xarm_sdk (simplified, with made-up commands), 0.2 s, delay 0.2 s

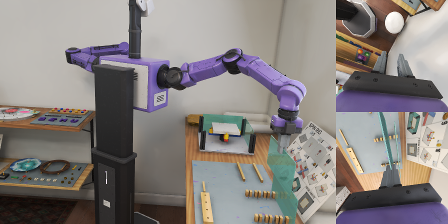R -89 -789 253, 0 0 -100, 50 -86 0, 2. L 392 350 293, 0 0 -100, 71 71 0, 33. Base. Camera -1137 -930 666, 82 49 -29, 53 -85 5
right.set_servo_cartesian([-89.4, -788.8, 253.3, 179.8, 0.1, 30.2])
right.set_gripper_position(19)
left.set_servo_cartesian([392.3, 350.4, 293.1, 179.8, -0.1, 135.0])
left.set_gripper_position(301)
base.move(0.0, 0.0, 0.0)

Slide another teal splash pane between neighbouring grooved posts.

right.set_servo_cartesian([16.5, -760.9, 284.7, 179.9, -0.3, 47.7])
right.set_gripper_position(1)
left.set_servo_cartesian([392.6, 350.6, 292.8, 179.8, -0.1, 135.0])
